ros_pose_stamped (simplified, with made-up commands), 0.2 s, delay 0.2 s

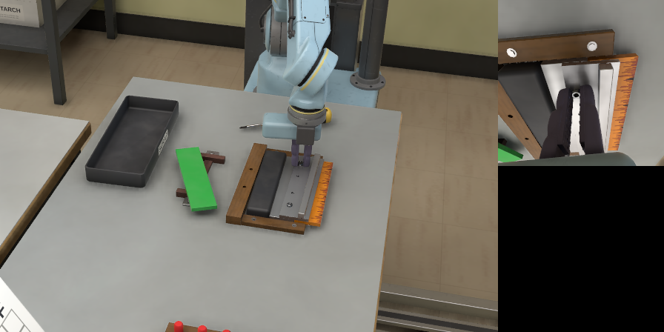R 526 108 31, 0 0 -100, -14 99 0, 9. Camera 1795 258 903, -80 -16 -57, -21 98 3
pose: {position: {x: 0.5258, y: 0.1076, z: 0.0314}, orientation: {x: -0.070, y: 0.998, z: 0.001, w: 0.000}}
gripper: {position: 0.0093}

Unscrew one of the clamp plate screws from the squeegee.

pose: {position: {x: 0.5224, y: 0.1055, z: 0.0315}, orientation: {x: -0.497, y: 0.868, z: 0.001, w: -0.001}}
gripper: {position: 0.0084}
